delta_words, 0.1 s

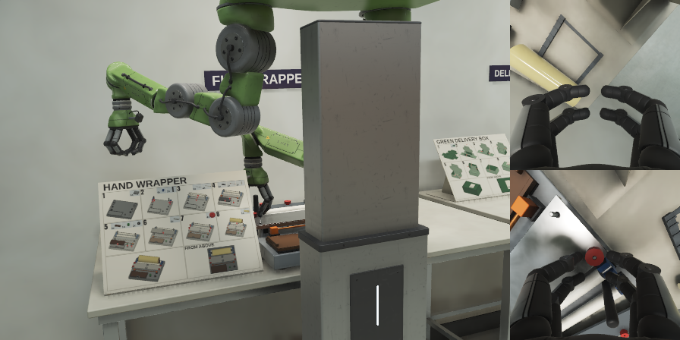R -15 353 1360, -1 100 0, -92 -1 39, 34, tips 18 -25 146, 18 25 146, -18 25 147, -18 -25 147. L -425 151 1367, 0 100 0, -60 0 -80, 14, tips 18 15 131, 18 -15 131, -18 -15 130, -18 15 131. Base. Camera 462, -1 15 99, 100 4 0

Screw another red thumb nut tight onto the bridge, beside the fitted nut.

R up 9t500500500i500501500m500500500r500501499 L right 0t500500500i500500500m500500500r500500500 B500500500
